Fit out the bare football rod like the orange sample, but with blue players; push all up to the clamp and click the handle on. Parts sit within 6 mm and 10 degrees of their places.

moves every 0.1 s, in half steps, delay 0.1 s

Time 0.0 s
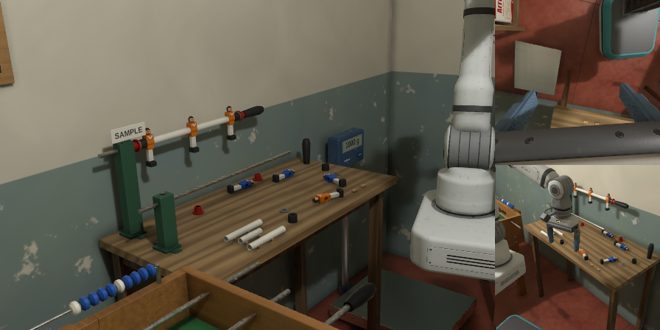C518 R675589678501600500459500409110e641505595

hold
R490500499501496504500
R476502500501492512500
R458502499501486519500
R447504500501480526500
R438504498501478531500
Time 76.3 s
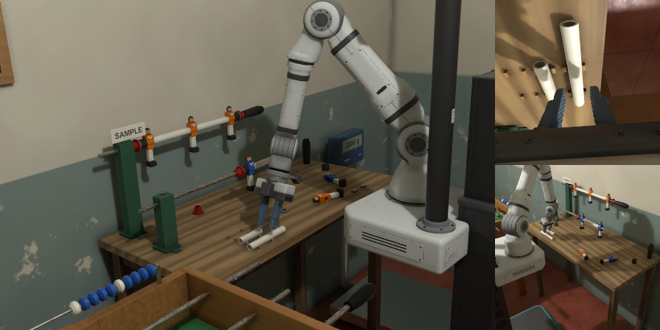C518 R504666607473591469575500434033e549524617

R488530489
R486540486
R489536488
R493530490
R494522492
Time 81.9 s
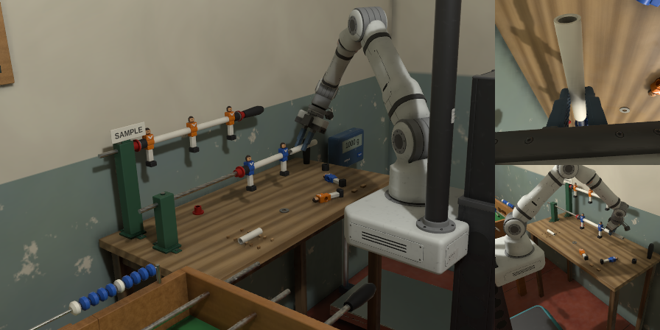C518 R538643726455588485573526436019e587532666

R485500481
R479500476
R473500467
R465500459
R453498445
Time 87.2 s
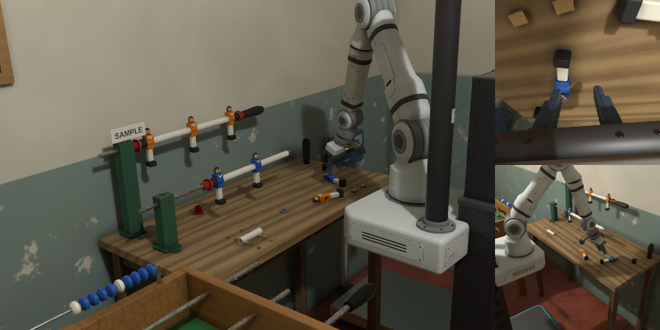C518 R570663717481590539418507443042e592525659

R523514509496518512500
R512508504499510506500
R506504501499504503500
hold
hold
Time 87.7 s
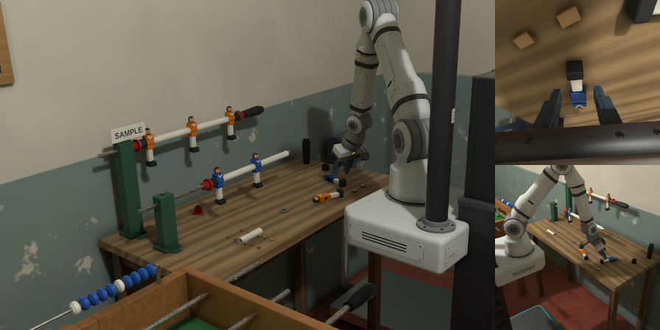C518 R574666718478589539412500453042e594527662

hold
R497514507
R494528516
R492538520
R491536518502500499500
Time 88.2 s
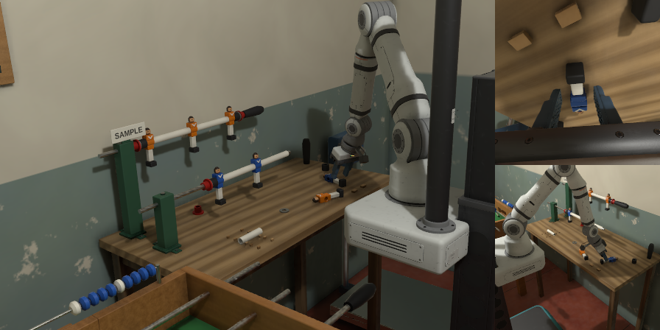C518 R573671721478589539412499453042e593531666

R493530512
R495522511
R497512507
hold
hold
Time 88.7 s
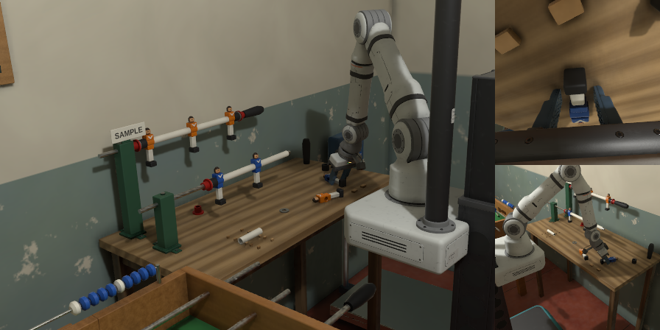C518 R572676723479589540412500452042e591535670

hold
R500498500500500500469
hold
hold
R502500499
hold
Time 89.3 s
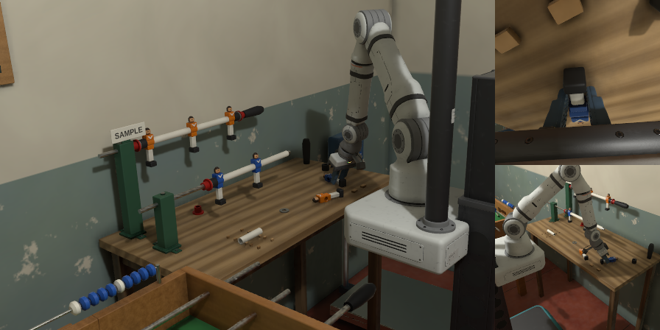C518 R572675723479589540412500452017e592535670

hold
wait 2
R498488501
R497466499501498502500
R484452498506494506500
R468452495513488513500
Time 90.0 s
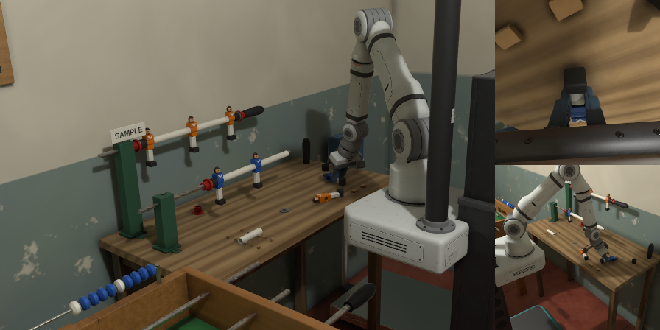C518 R571671723478589540412500452017e592531666

R451458495520484518500
R443460495523482520500
R441460494523482520500
R439460493525480522500
R441460494526480521500
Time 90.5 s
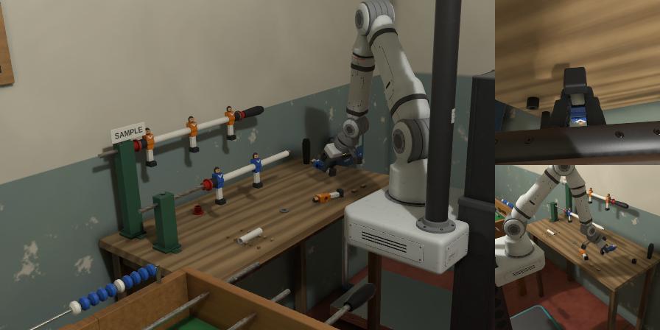C518 R559661721459576550420497440017e591528662

R443462490526482521500
R444460492526484521500
R444462492526484521500
R452464494524486518500
R462472494519488514500
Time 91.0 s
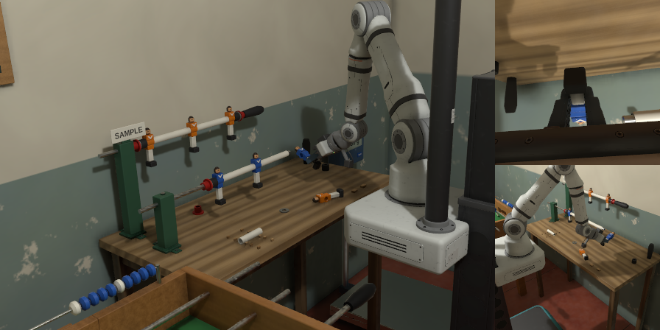C518 R544651719439555557431498428017e587529662

R475482495511492509500
hold
hold
hold
R496498493
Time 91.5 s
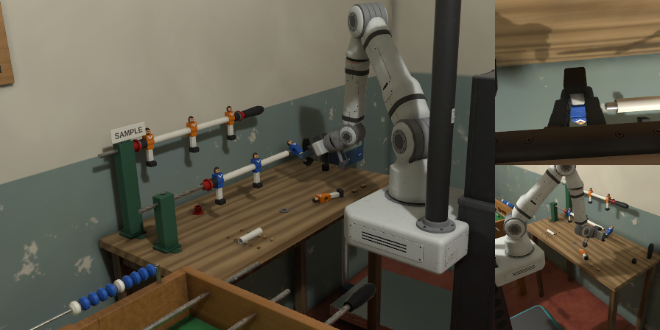C518 R540648718433547558435500424017e587530663

R488498486
R484496480
R483498478502500499500
R485498481
R484500484
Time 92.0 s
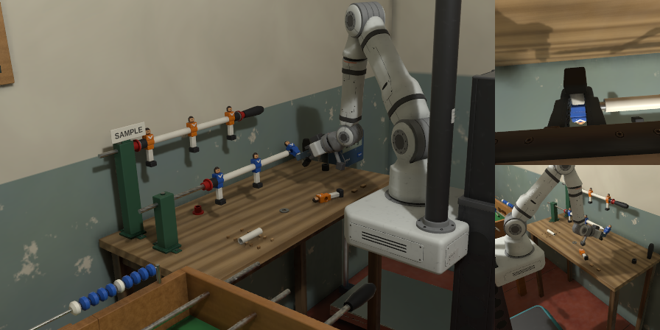C518 R536648714434547558434501424017e583529661

R484500484
R480500477
R472498466
R469498461
R471498464
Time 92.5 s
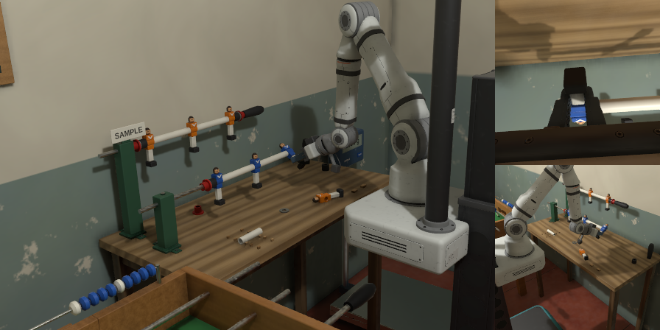C518 R531648707434548558434500425017e578528658

R477498472
R487498485
hold
hold
hold
R502498499500500500522
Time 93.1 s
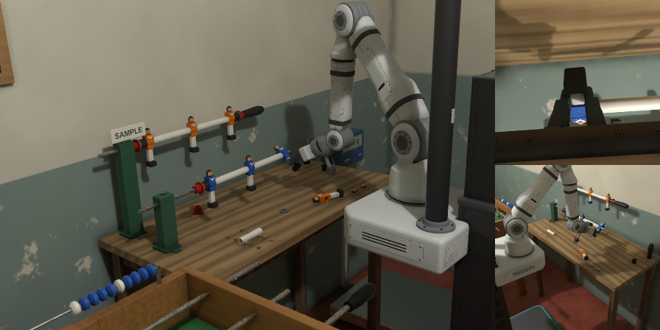C518 R527648704434548558434500425017e575528656

hold
hold
R500500500
hold
hold
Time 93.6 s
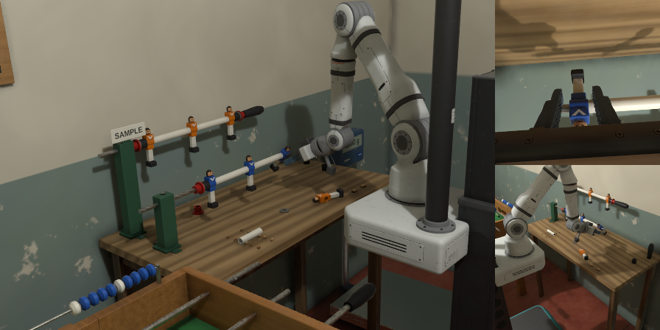C518 R528648704434548558434500425039e575528655

hold
hold
hold
hold
hold
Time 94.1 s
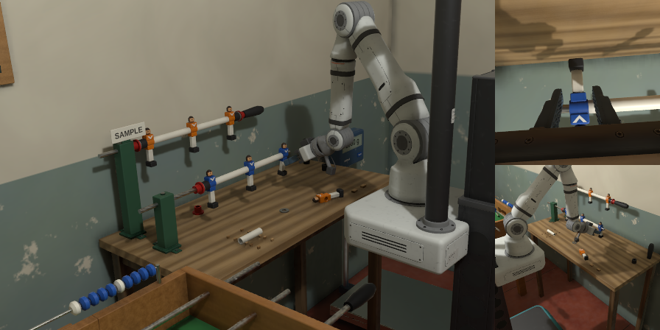C518 R528648704434548558434500425039e575528656

hold
hold
hold
hold
hold
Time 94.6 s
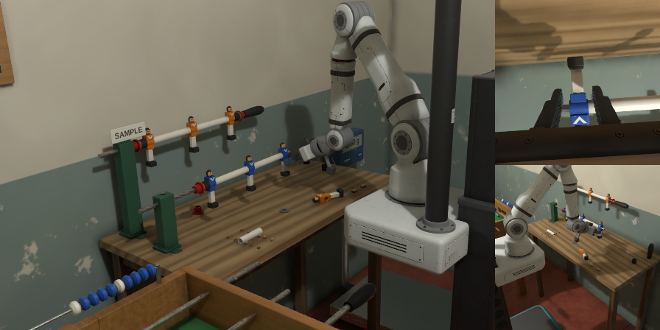C518 R528648704434548558434500425039e575528656

hold
R514490493499498498500
R528484488500494493500
R536488500502486484500
R530500519505480475507
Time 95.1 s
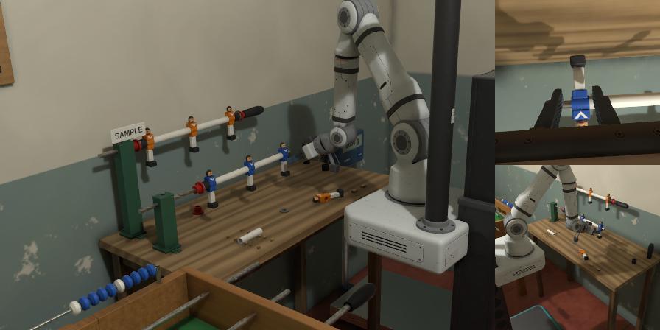C518 R532646702434551555438504422039e580525653

R523510530508476468500
R520512530509476467500
R520514530512478468500
R521516532512480468500
R518518531512478468500
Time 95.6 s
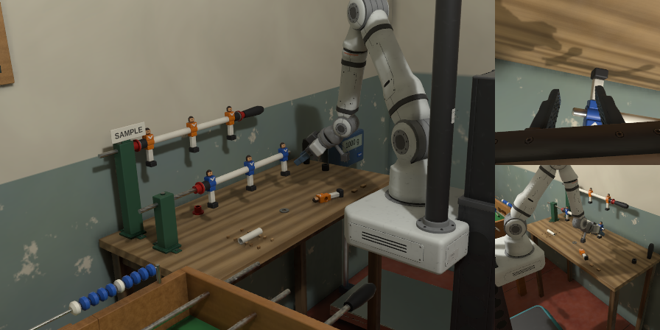C518 R538649710440564548458526413046e585523654

R518516531512478468500
R520516533515478468500
R520516533514478467500
R520514533512478468500
R520514533512478468500
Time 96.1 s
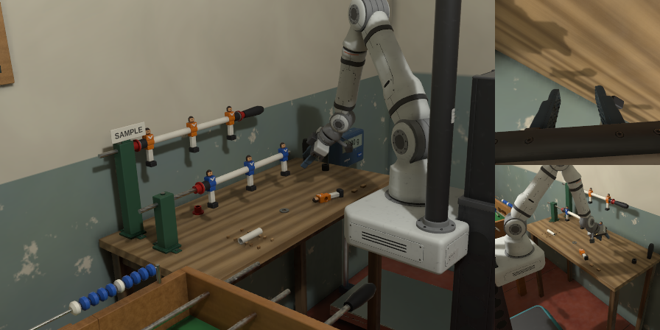C518 R542653719450574545486544411046e586524656

R521514534510478469500
R521514534510478469500
R521514534510478469500
R521514534512476468500
R521512534509476467500
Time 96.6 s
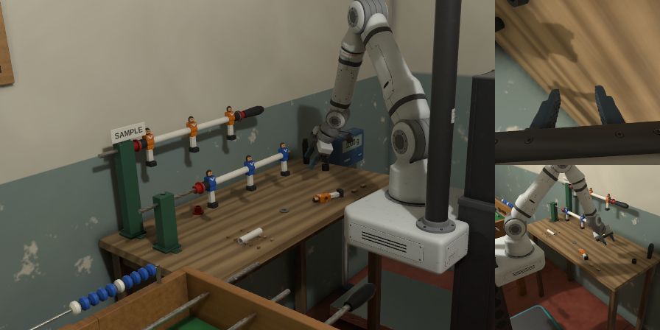C518 R547657727463582544517552416046e585527659

R521512534509476467500
R522512536509476467500
R522512536508476468500
R522510536508476468500
R520510537508476468500
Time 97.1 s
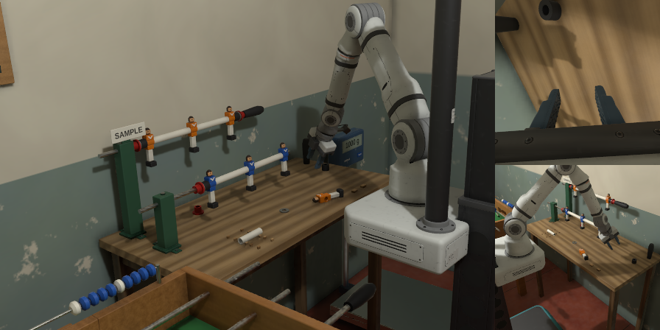C518 R553660736478587544548549427046e584530663

R520508537508476468500
R520510537506476469500
R521508539505476468500
R521508539505474468500
R521508539503474469500
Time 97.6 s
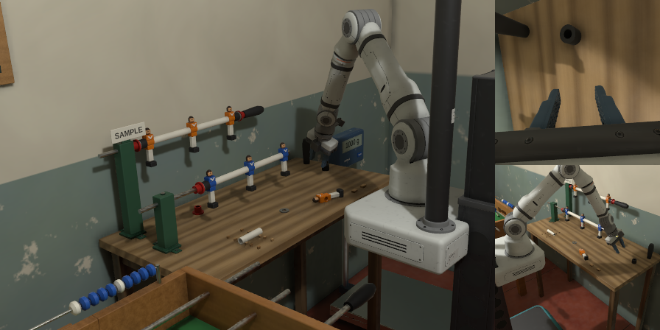C518 R558663745493589545574535443046e582535667

R521508539503474469500
R521506539502476467500
R521506539504476466500
R520506537503476469500
R520506537502476470500
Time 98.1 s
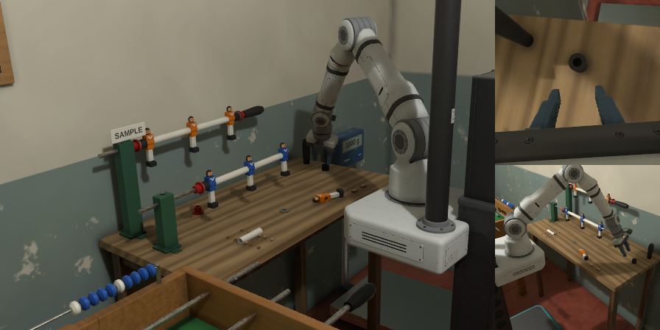C518 R563665755508588547591513462046e580541672

R516506530500480476500
R511504524502486482500
R506502513501492490500
hold
R500498500
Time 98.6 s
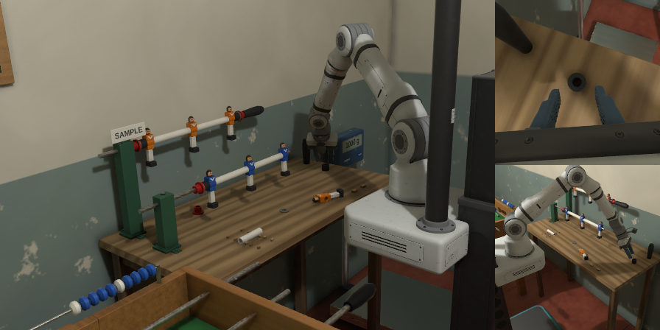C518 R566666760514586549596500472046e579544674

hold
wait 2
R504514509
R505530518503500501500
R507540524
R507538522
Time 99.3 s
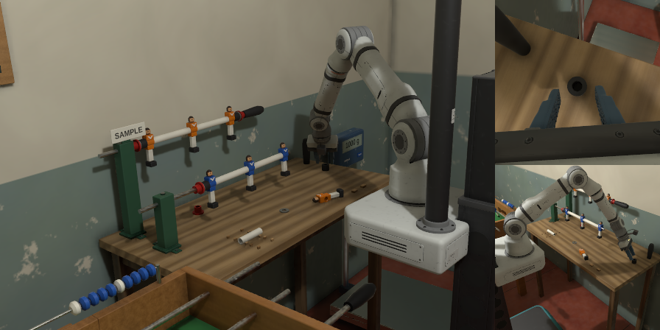C518 R567670763514586550596500472046e579549677

R507528517500500500500
R505522514
hold
R499504503
hold
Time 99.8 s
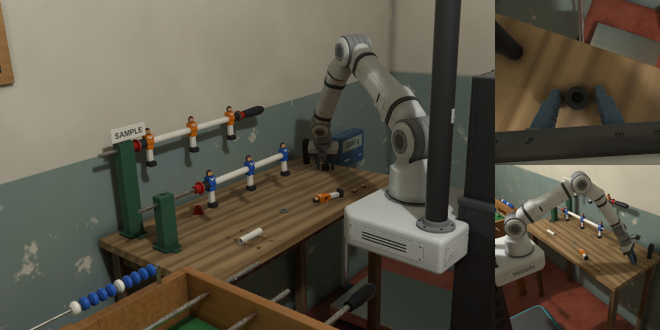C518 R567675766514586550596500472046e579553680

hold
R500500500500500500476
hold
hold
hold
hold
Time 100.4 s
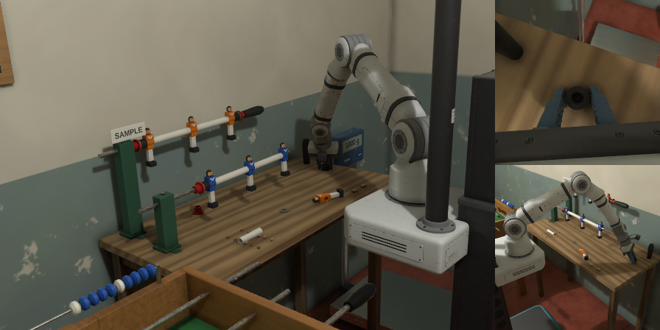C518 R567675766514586550596500472028e579553680

hold
R499486498
R498464497501500502500
R489454491502496511500
R478464481504494524500
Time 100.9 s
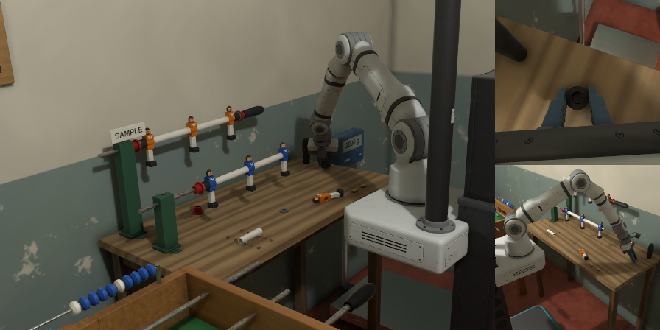C518 R567670765512586550596503473027e580549678

R469478472502492535500
R463484467501492540500
R462486465498492540500
R462488465496494541500
R462488465494494541500
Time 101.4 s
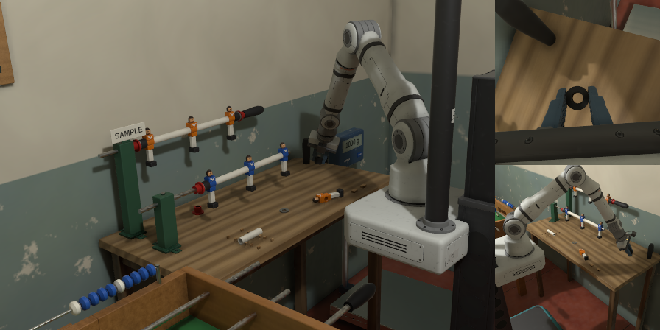C518 R558665757481584550592534479027e586542674

R465486466489492541500
R467486465486492541500
R467486465485492539500
R467484465484492537500
R465484466481490537500
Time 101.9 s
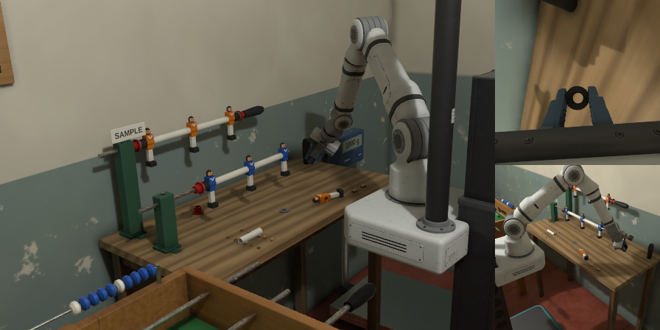C518 R549662749450577539577560479027e591540674

R468484466477490535500
R469486468476490533500
R469484465475488531500
R469484465475486531500
R471482464474484530500
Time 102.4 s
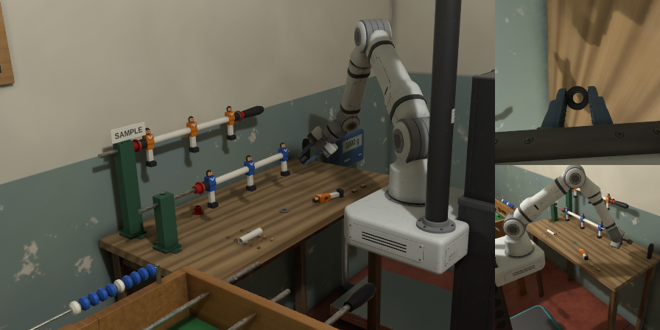C518 R541658740427566518560574471027e594543677

R472484466472484526500
R472484466471482525500
R474484465471480522500
R475484464470478520500
R477484465471478517500
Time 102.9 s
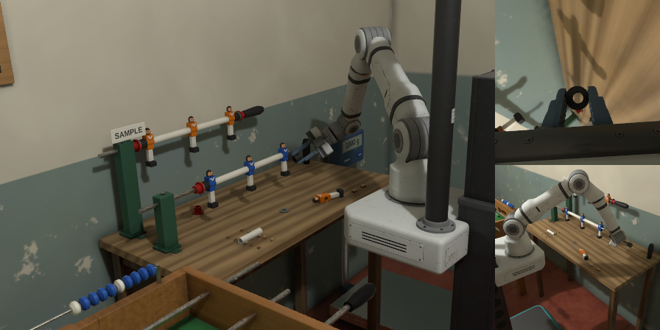C518 R534654731415551490551577461027e594549682

R477484465471476515500
R478484467472474512500
R480486470475476510500
R486490476480480506500
R492494484488488503500
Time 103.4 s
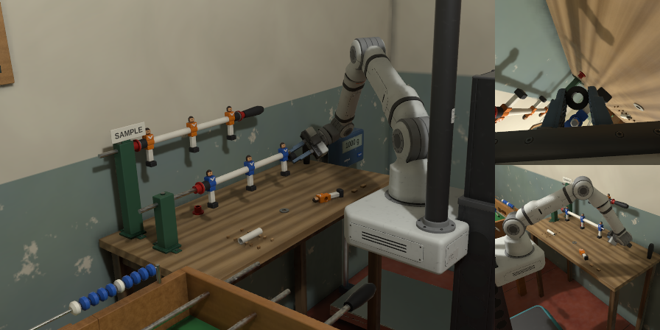C518 R529651723415538463552572454027e591557686

R497496492494494502500
hold
hold
hold
R504488495
R509476489
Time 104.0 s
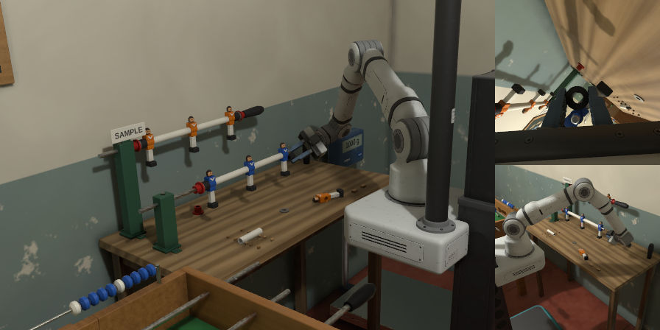C518 R529650722416536459553571453027e591558686

R512470485
R510472483
R507478488
R503486491500498500500
R499492491
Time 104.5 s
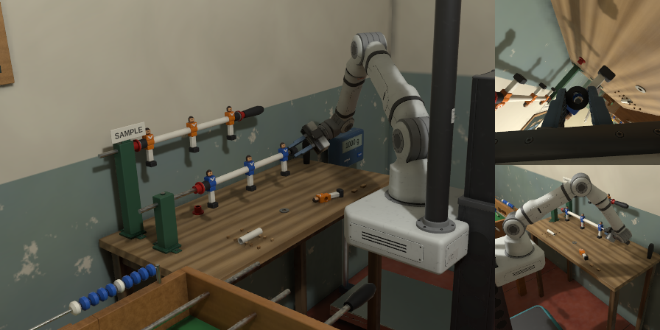C518 R531644719416536459553571454027e592552683

R493496490
R492498488
R489500488
R486500483
R479500476
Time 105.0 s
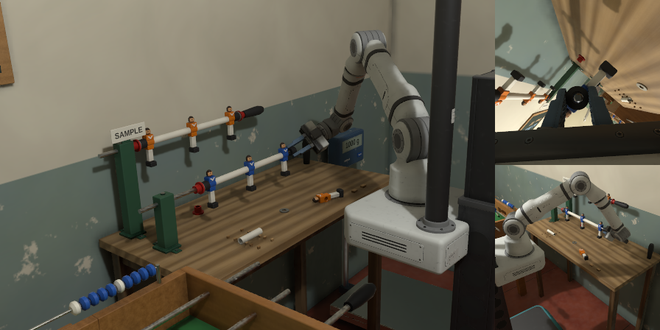C518 R529644716416536459553571454027e591550682

R473500467
R470500467
R478500474
R486498483
hold
